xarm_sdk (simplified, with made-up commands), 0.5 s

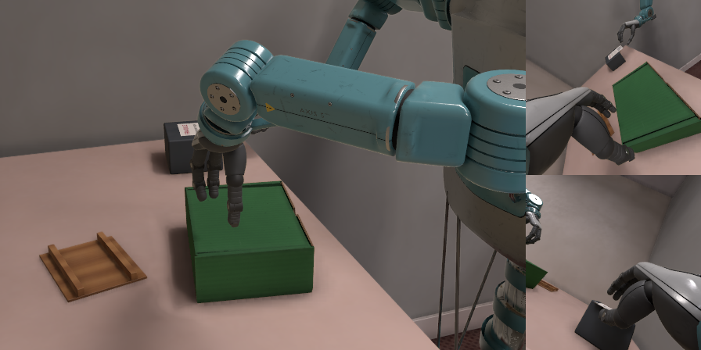R 422 -441 90, 78 39 -49, 53 3 85, 30, tips 15 25 124, 21 69 125, 4 69 125. L 583 54 147, 0 -1 -100, -18 98 -1, 72, tips 15 -3 124, 21 -90 126, 4 -90 126. Base. Camera 733 835 525, -24 -89 -39, -97 26 0
right.set_servo_cartesian([422.3, -441.1, 90.4, 120.2, -10.5, 110.5])
right.set_gripper_position(263)
right.move_thumb(15.1, 24.6, 124.1)
right.move_index(21.2, 69.3, 125.1)
right.move_middle(4.2, 69.3, 125.4)
left.set_servo_cartesian([583.0, 53.8, 147.3, -179.6, -0.1, -169.4])
left.set_gripper_position(637)
left.move_thumb(14.6, -3.4, 124.5)
left.move_index(21.4, -90.2, 125.7)
left.move_middle(4.0, -90.4, 125.8)
base.move(0.0, 0.0, 0.0)

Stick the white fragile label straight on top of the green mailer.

right.set_servo_cartesian([417.3, -458.8, 86.1, 119.5, -12.9, 109.3])
right.set_gripper_position(262)
right.move_thumb(15.2, 24.4, 124.1)
right.move_index(21.3, 70.0, 125.1)
right.move_middle(4.2, 69.0, 125.1)
left.set_servo_cartesian([584.9, 56.3, 148.1, -179.7, -0.1, -170.5])
left.move_thumb(15.0, -3.9, 124.5)
left.move_index(21.4, -90.4, 125.7)
left.move_middle(4.0, -90.6, 125.9)
